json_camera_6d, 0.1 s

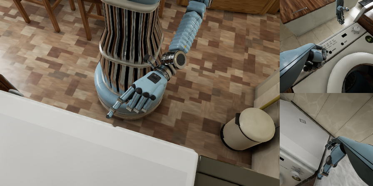R -407 -51 426, -6 45 89, -29 85 -45, 108, tips 16 23 126, 25 155 127, 7 155 127, -11 156 122, -28 156 103. L -42 55 649, -45 80 39, 41 -20 89, 0, tips 34 -119 86, 32 -167 127, 6 -62 69, -10 -58 62, -22 -57 57. Camera 1316, 5 -45 -89
{"right": {"position": [-0.407, -0.051, 0.426], "rotation": [0.957, 0.279, -0.082, -0.286, 0.847, -0.449], "gripper": 0.108, "thumb": [0.016, 0.023, 0.126], "index": [0.025, 0.155, 0.127], "middle": [0.007, 0.155, 0.127], "ring": [-0.011, 0.156, 0.122], "little": [-0.028, 0.156, 0.103]}, "left": {"position": [-0.042, 0.055, 0.649], "rotation": [-0.791, -0.564, 0.237, 0.412, -0.204, 0.888], "gripper": 0.000, "thumb": [0.034, -0.119, 0.086], "index": [0.032, -0.167, 0.127], "middle": [0.006, -0.062, 0.069], "ring": [-0.010, -0.058, 0.062], "little": [-0.022, -0.057, 0.057]}}

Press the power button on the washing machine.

{"right": {"position": [-0.407, -0.050, 0.426], "rotation": [0.957, 0.279, -0.082, -0.286, 0.847, -0.449], "gripper": 0.108, "thumb": [0.016, 0.023, 0.126], "index": [0.025, 0.155, 0.127], "middle": [0.007, 0.155, 0.127], "ring": [-0.011, 0.156, 0.122], "little": [-0.028, 0.156, 0.103]}, "left": {"position": [-0.043, 0.057, 0.650], "rotation": [-0.789, -0.566, 0.240, 0.419, -0.209, 0.884], "gripper": 0.000, "thumb": [0.034, -0.119, 0.086], "index": [0.032, -0.166, 0.127], "middle": [0.006, -0.062, 0.069], "ring": [-0.010, -0.058, 0.062], "little": [-0.021, -0.057, 0.057]}}
